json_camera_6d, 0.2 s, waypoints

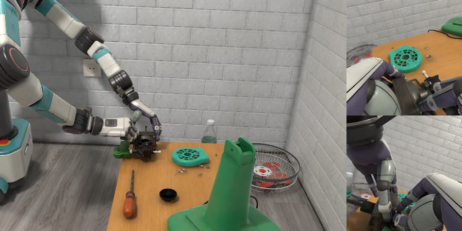R -139 78 1294, 49 58 65, 87 -39 -30, 0, tips 17 37 123, 22 55 121, 6 34 79, -9 30 73, -16 31 64. L -105 75 1322, -8 99 -7, -99 -8 -8, 73, tips 13 -8 123, 21 -97 121, 5 -96 123, -12 -95 120, -28 -91 104. Camera 951, 4 -91 -41
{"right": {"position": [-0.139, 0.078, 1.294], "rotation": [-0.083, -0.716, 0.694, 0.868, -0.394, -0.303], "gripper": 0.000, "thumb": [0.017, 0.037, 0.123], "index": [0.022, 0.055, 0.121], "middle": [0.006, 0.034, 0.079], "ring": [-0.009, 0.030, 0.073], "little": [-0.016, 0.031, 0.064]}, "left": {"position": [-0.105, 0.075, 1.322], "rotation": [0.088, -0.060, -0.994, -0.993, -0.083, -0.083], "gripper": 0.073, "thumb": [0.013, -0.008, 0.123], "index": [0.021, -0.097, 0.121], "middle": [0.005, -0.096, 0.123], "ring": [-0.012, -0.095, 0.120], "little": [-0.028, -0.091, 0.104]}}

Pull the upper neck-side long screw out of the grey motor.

{"right": {"position": [-0.140, 0.079, 1.293], "rotation": [-0.084, -0.716, 0.693, 0.868, -0.394, -0.302], "gripper": 0.000, "thumb": [0.018, 0.039, 0.122], "index": [0.022, 0.052, 0.121], "middle": [0.006, 0.034, 0.079], "ring": [-0.009, 0.030, 0.072], "little": [-0.016, 0.031, 0.064]}, "left": {"position": [-0.106, 0.078, 1.324], "rotation": [0.091, -0.056, -0.994, -0.993, -0.081, -0.086], "gripper": 0.058, "thumb": [0.015, -0.054, 0.108], "index": [0.020, -0.073, 0.123], "middle": [0.005, -0.077, 0.122], "ring": [-0.013, -0.088, 0.121], "little": [-0.028, -0.091, 0.104]}}
